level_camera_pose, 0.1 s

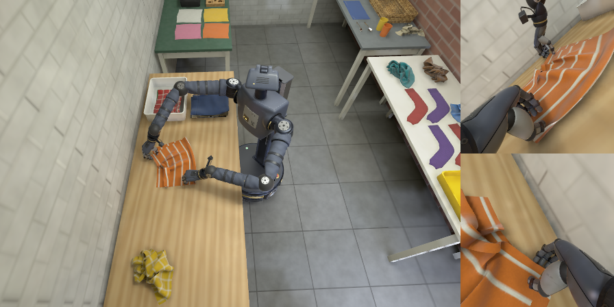R -521 1404 862, 11 99 8, -80 14 -59, 31, tips 15 26 124, 21 70 125, 4 73 125, -13 72 122, -28 74 109. L -262 1403 689, -24 97 3, 96 24 -13, 16, tips 15 -31 124, 21 -62 125, 4 -62 125, -12 -63 122, -28 -65 109. Base. Camera 1423, -1 85 53, 100 1 0
R370851466511599508420514441031t500500500i500500500m500500500r500500500l500500500 L434851422476597503596524487016t500500500i500500500m500500500r500500500l500500500 B500500500

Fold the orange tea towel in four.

R370851466512599508420514441027t500504499i500498500m500499500r500498500l500498500 L434851422476597503596524487019t501502501
